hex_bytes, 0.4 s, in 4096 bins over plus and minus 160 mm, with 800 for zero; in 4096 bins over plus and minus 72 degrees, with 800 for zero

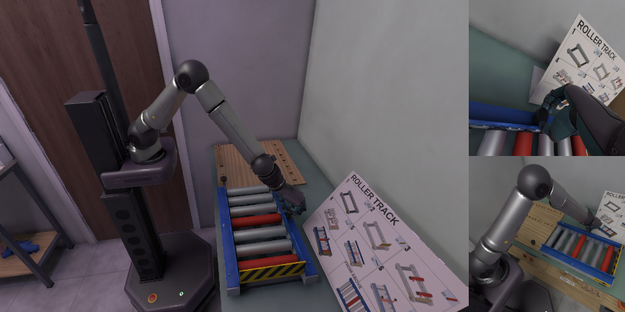R 192 634 590, 0 100 0, 98 0 -22, 22, tips 12 27 124, 24 66 125, 5 62 123, -10 42 56, -22 41 51. Base. Camera 745, -2 55 84, 100 3 0

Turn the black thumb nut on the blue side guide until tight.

7FA7F97FF8037FFACBEEF8017F480D8008008007FB80E8068018107FC800800800800800800
